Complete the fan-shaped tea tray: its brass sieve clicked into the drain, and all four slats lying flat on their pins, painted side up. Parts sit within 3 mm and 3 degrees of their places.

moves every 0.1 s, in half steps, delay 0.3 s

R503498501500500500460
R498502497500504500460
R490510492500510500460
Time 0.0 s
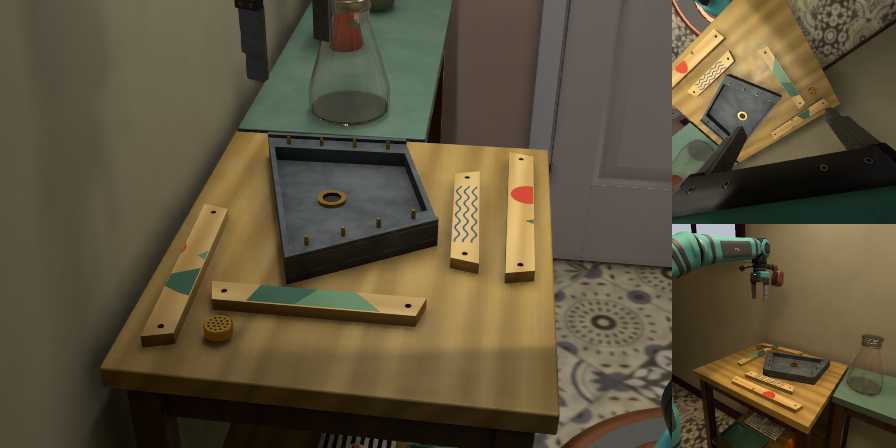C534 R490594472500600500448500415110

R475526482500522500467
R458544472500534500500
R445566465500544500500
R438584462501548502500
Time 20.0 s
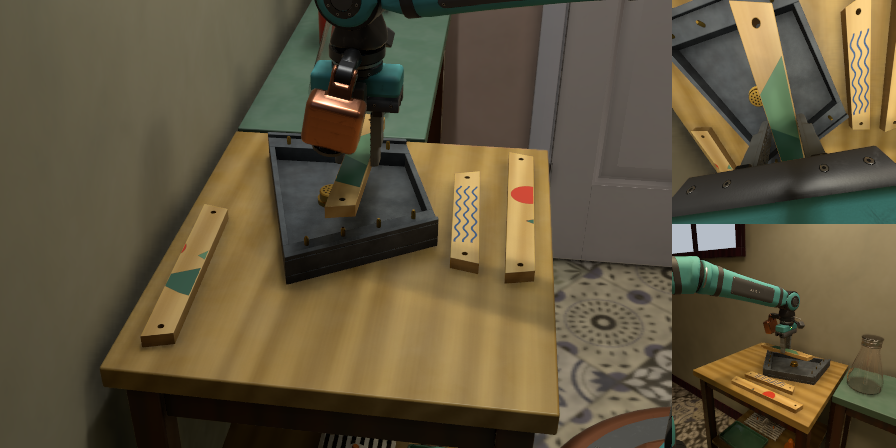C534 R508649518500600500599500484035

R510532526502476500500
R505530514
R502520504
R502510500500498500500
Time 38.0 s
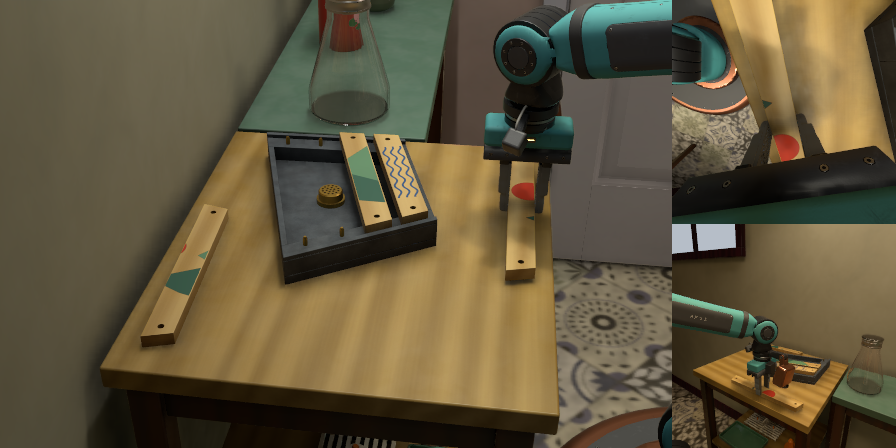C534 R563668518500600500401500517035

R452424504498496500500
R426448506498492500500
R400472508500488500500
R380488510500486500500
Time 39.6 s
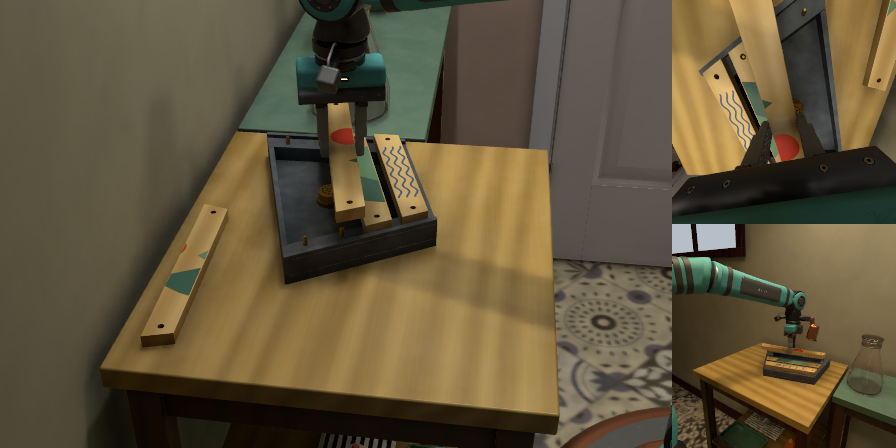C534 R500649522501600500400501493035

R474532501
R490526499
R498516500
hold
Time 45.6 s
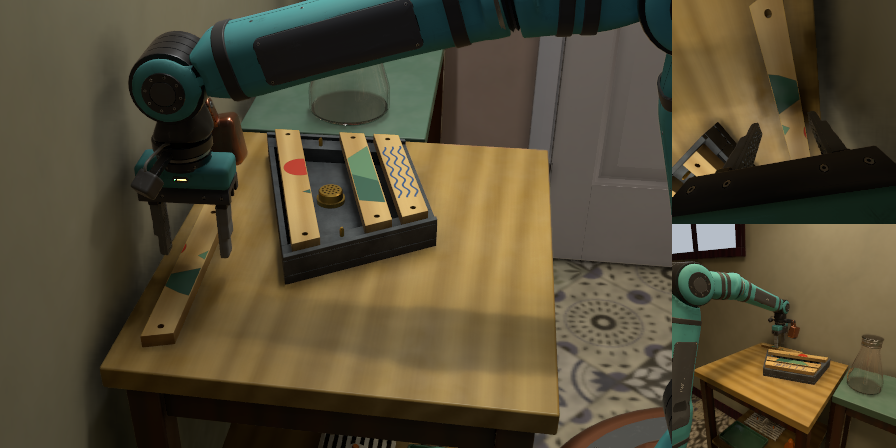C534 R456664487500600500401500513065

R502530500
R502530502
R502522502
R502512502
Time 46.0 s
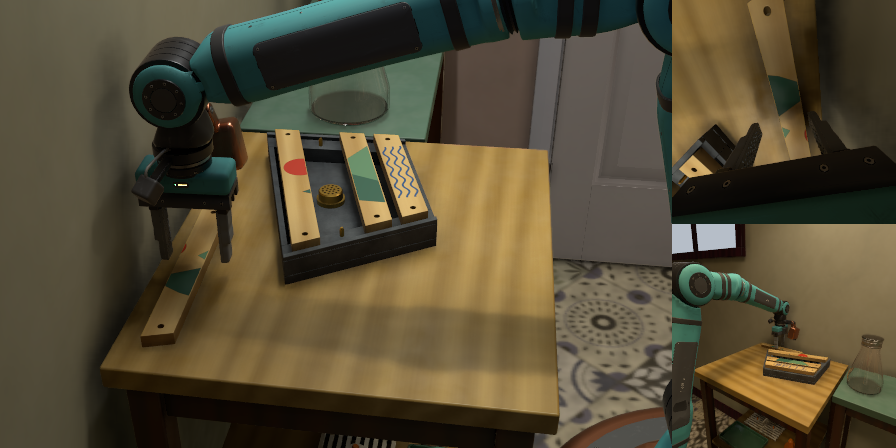C534 R456667487500600500401500513065

hold
R502500500
hold
hold
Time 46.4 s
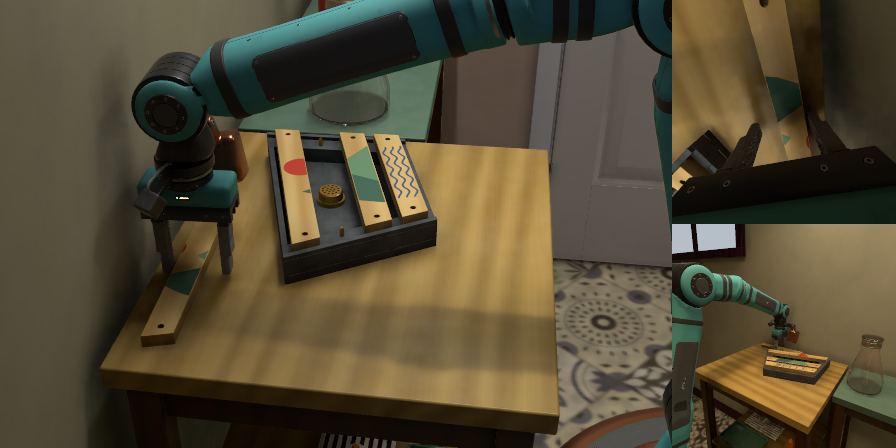C534 R456670487500600500401500513065

R502498500500502500460
R502496500500502500460
R502496500500500500460
R504496501500500500462
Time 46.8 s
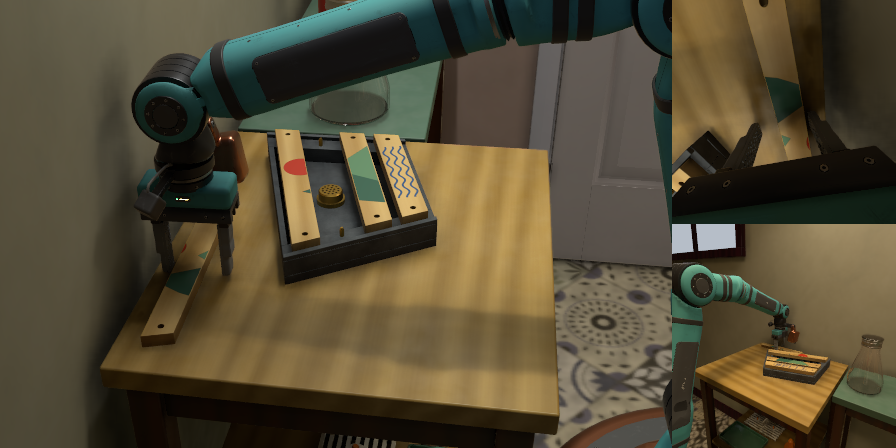C534 R456670487500600500401500513065

hold
hold
R502490500
R502480500
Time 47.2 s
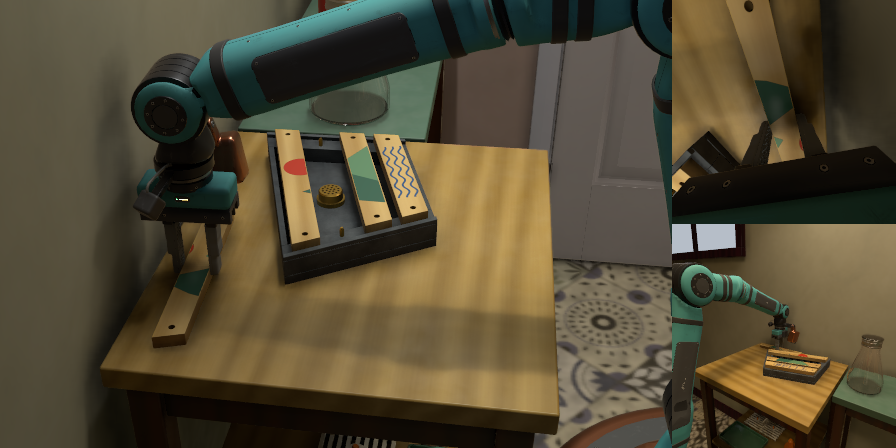C534 R456670487501600500401501513035

R502456500
R502430502
R507408505500498502500
R516400514
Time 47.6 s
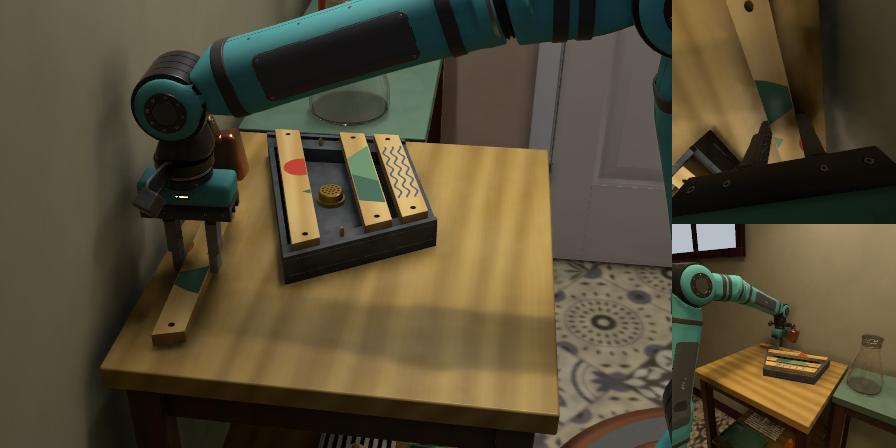C534 R456668487501600500401501513035

R532412528500494500500
R552436546500492500500
R570462564500488500500
R589480579500486500500
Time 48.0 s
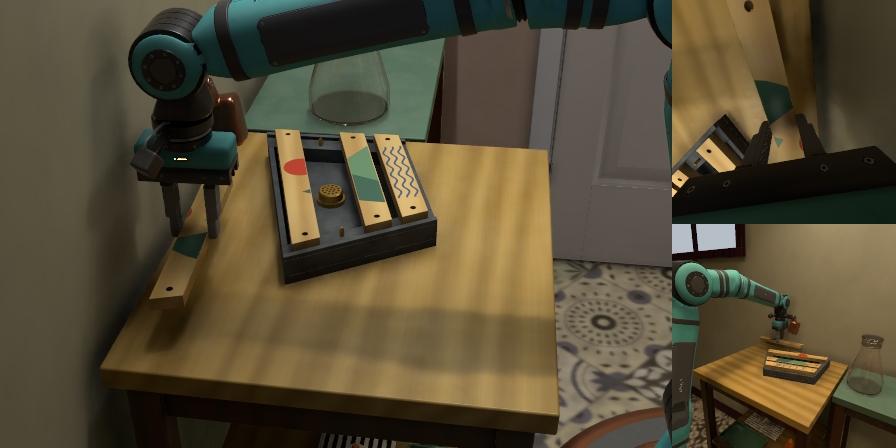C534 R458655488500600500401500512035

R598490590500484500500
R603496595500482500500
R604498596500482500500
R606498596502482500500
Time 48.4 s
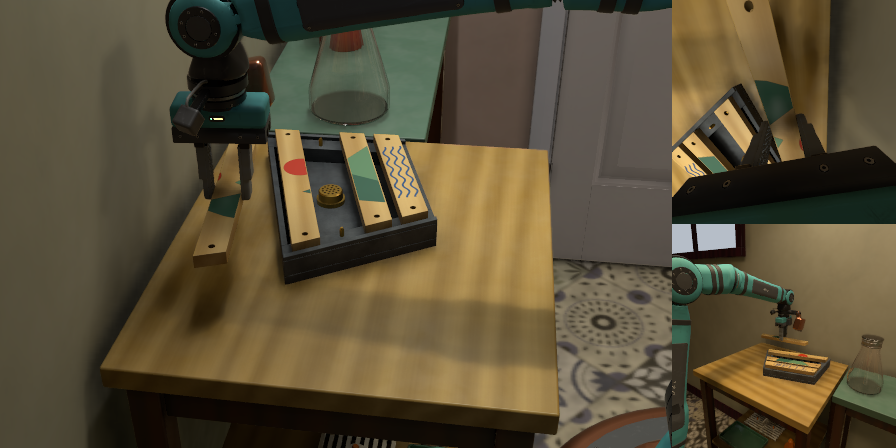C534 R469649498500600500400500506035

R601498591502484500500
R591502581502484498500
R574514567502488498500
R552526548502490498500
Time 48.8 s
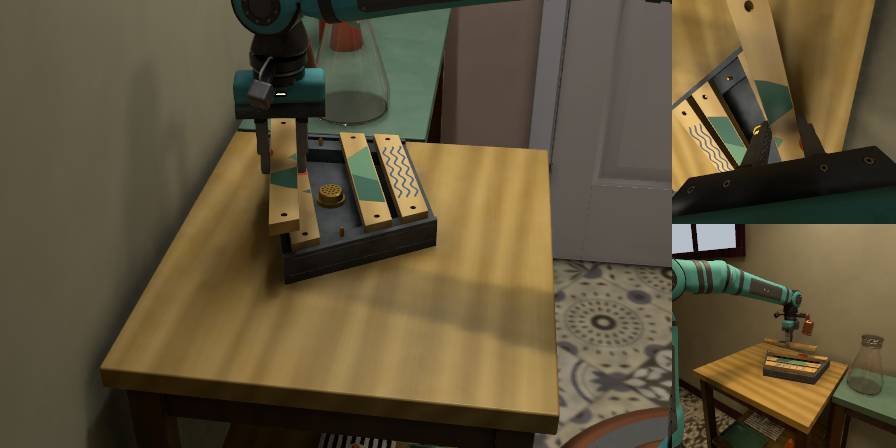C534 R485649514500600499400499495035

R533534529
R517530514
R507522505
hold
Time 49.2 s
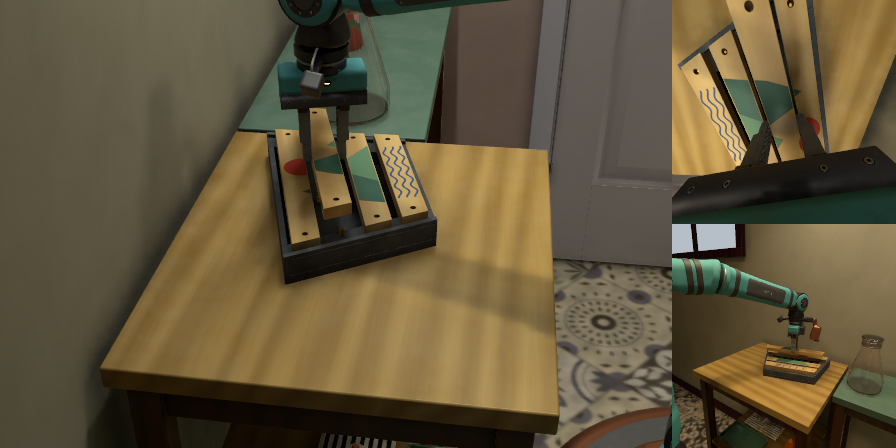C534 R497653525500600500401500488035

hold
hold
hold
hold
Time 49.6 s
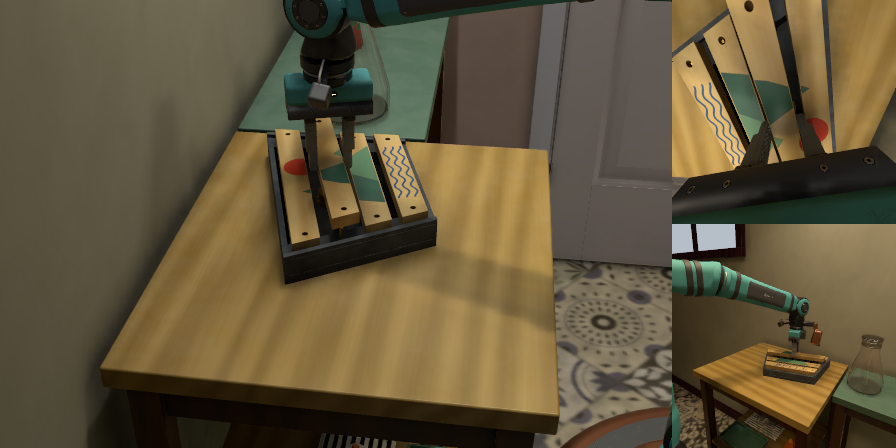C534 R498656526500600500401500488035

R500498498
hold
hold
R500500498
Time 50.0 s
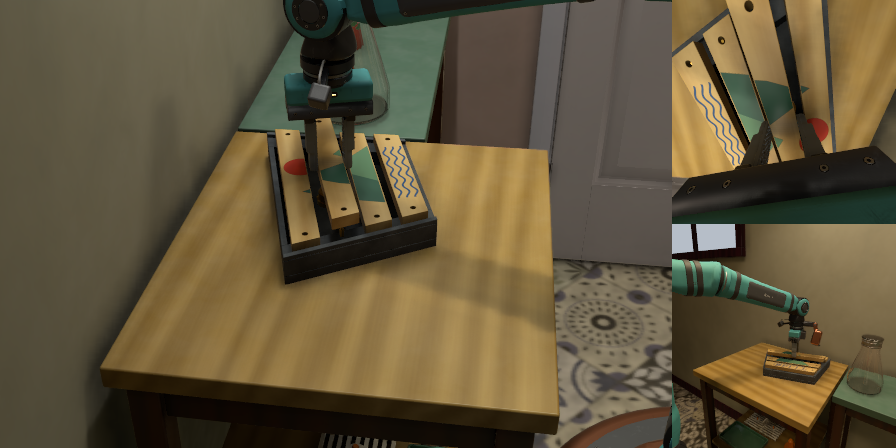C534 R498656526500600500401500488035

R500504498500504500500
R500508498
R502510498
R502510498
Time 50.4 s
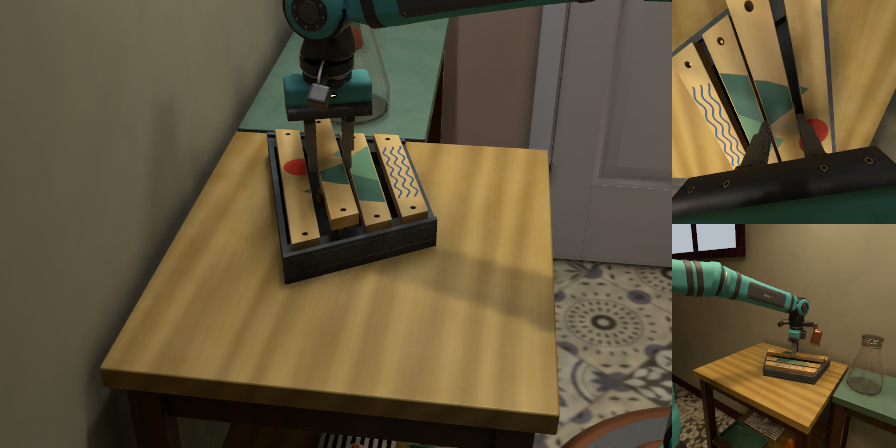C534 R498656525500600500401500488035

R502510498
R502510498
R502512500
R502512500
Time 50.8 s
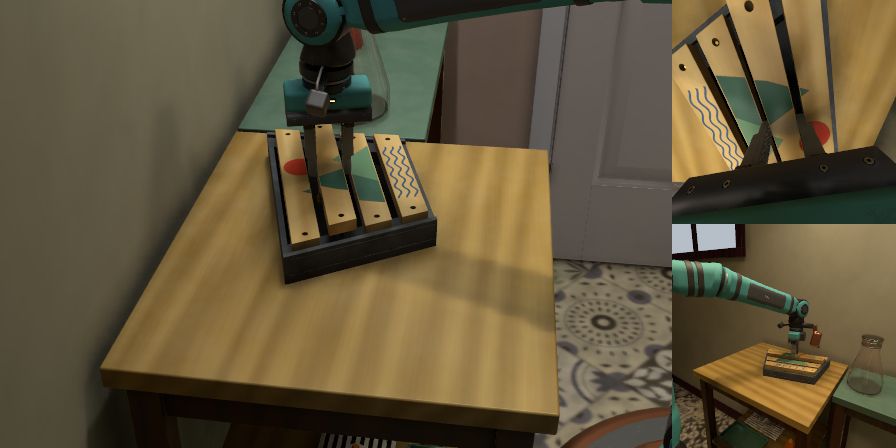C534 R498658525500600500401500489035

R502512500
hold
hold
hold
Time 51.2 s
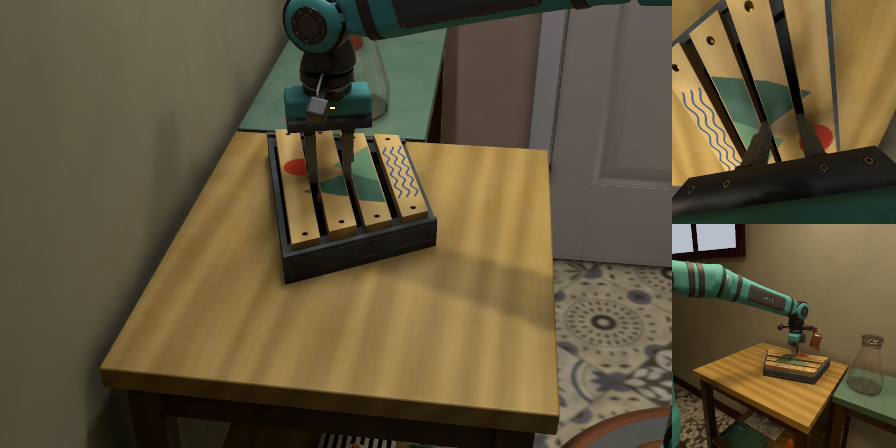C534 R498661525501600500401501489035

hold
R502500500500500502510
R502500500500500502503
R502496498
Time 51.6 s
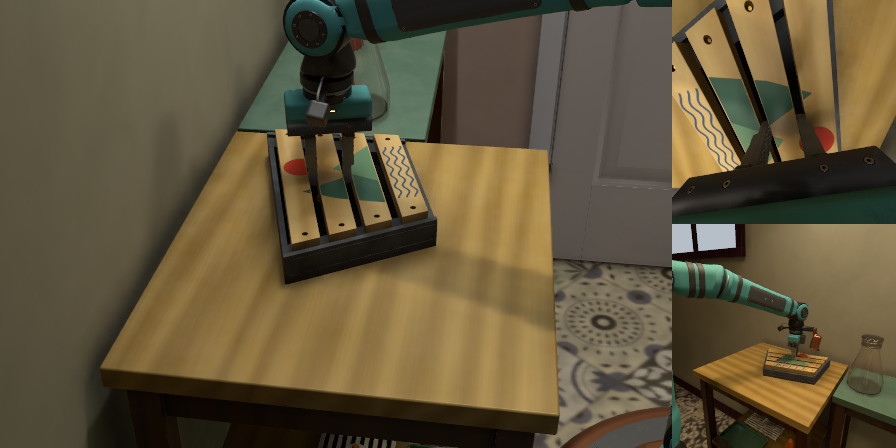C534 R498661525500600500401501489035

R502488498
R502470498
R502450500
R500428500
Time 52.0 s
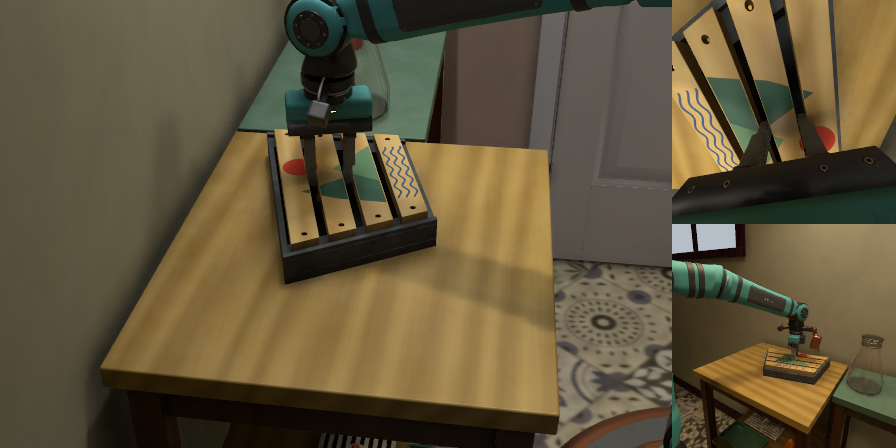C534 R498662525500600500401500489038

R500408500
R500394498500500500540
R502386498500500500540
R502390498500500500540
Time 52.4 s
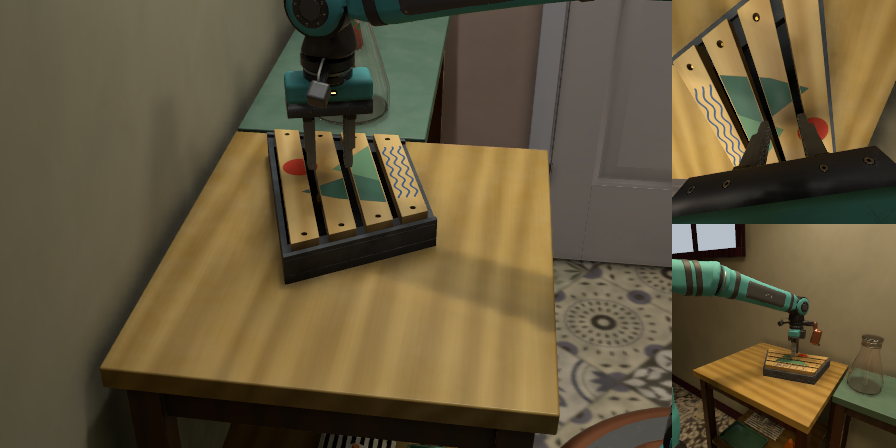C534 R498651525500600500401500489038

R502402500500500500529
R502424500
R502446500
R502466500
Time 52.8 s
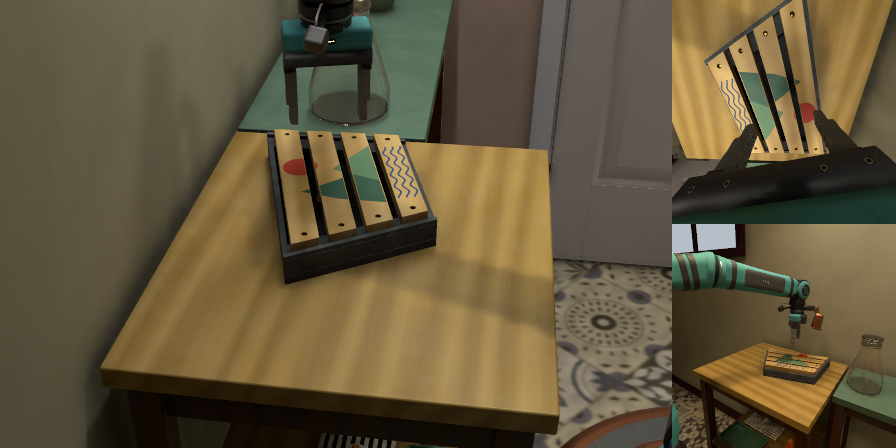C534 R498634525500600500401500489090

hold
hold
R502496498
hold
